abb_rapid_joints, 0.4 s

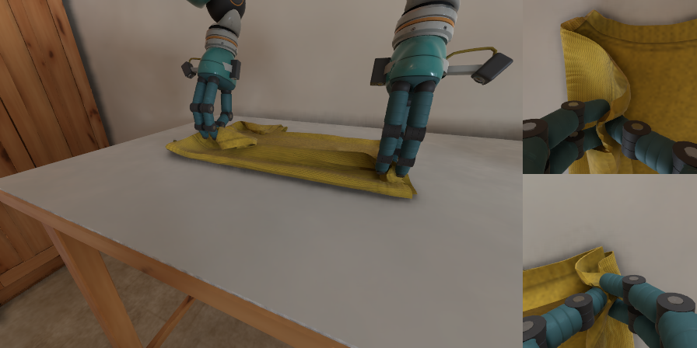R joints 114 36 -85 75 113 -90 -113, 486 -17 839, -33 0 -94, -94 8 33, 0, tips 0 -9 144, 12 0 146, -12 4 146. L joints 125 65 -117 80 -55 81 28, 516 291 842, -33 0 -94, 94 0 -33, 0, tips 0 5 141, 12 -8 145, -12 -8 145. Torso joints 392. Base. Head 24 26. Camera 181 37 948, 82 37 -44, 41 -91 0
T_ROB_R: MoveAbsJ [114.0,35.8,-84.7,75.2,112.7,-89.7,-113.4], vmax, fine, tool0;
T_ROB_R: g_MoveTo 0.0;
T_ROB_R: Set_thumb [0.0,-9.4,144.3];
T_ROB_R: Set_index [11.5,0.2,146.0];
T_ROB_R: Set_middle [-11.5,3.6,146.2];
T_ROB_L: MoveAbsJ [125.3,65.3,-116.7,80.0,-55.3,81.1,27.8], vmax, fine, tool0;
T_ROB_L: g_MoveTo 0.0;
T_ROB_L: Set_thumb [0.0,4.7,141.2];
T_ROB_L: Set_index [11.5,-8.2,145.0];
T_ROB_L: Set_middle [-11.5,-8.3,144.6];
Set_torso [391.8];
Set_base [0.0,0.0,0.0];
Set_head [24.0,25.8];

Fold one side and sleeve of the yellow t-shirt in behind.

T_ROB_R: MoveAbsJ [113.2,36.1,-84.8,76.7,112.1,-88.9,-112.5], vmax, fine, tool0;
T_ROB_R: Set_thumb [0.0,18.7,126.6];
T_ROB_R: Set_index [11.5,-22.7,131.7];
T_ROB_R: Set_middle [-11.5,-19.2,132.7];
T_ROB_L: MoveAbsJ [124.8,65.4,-116.8,80.7,-55.6,80.3,28.2], vmax, fine, tool0;
T_ROB_L: Set_thumb [0.0,-14.3,129.6];
T_ROB_L: Set_index [11.5,11.7,134.8];
T_ROB_L: Set_middle [-11.5,10.5,135.2];
